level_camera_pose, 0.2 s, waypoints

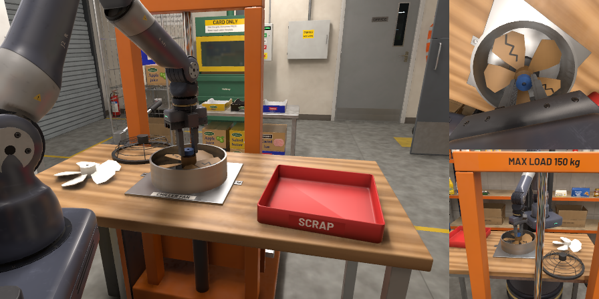R -110 282 820, 0 100 1, 84 -1 55, 31. Base. Camera 373, -1 33 95, 100 2 0
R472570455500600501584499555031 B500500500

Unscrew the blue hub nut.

R472570455501600501551499586000
